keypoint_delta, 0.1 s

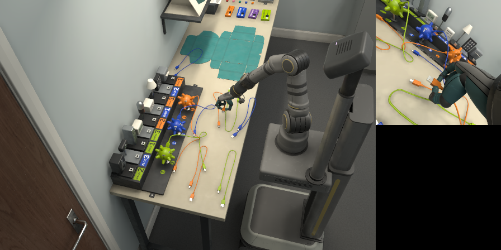R 86 1412 1268, -5 99 -16, -95 0 30, 6, tips 15 26 90, 15 50 92, 5 37 53. Base. Camera 1491, -5 77 64, 100 7 0

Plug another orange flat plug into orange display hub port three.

R500500500495500503506500500t500505498i501494498m500500500 B500473500
